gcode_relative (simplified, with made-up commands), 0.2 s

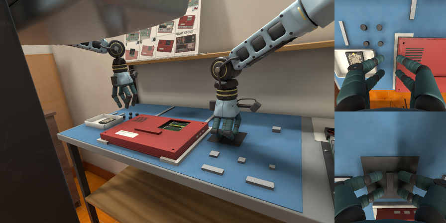R 405 -85 800, 0 0 -100, -100 0 0, 24, tips 19 -20 109, 19 20 109, -19 20 109, -19 -20 109. L 381 335 896, 0 0 -100, 0 -100 0, 23, tips 19 20 131, 19 -20 131, -19 -20 131, -19 19 131. Base. Camera -114 -250 1073, 76 57 -30, 57 -81 -11

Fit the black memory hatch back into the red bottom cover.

T1 G91 G1 X0.0 Y0.0 Z0.0 A0.0 B0.0 C0.0 S22.5
T1 M100 (thumb) 0.0 2.5 -0.1
T1 M100 (index) 0.0 -2.0 0.7
T1 M100 (middle) 0.0 -2.5 0.7
T1 M100 (ring) 0.0 2.5 0.7
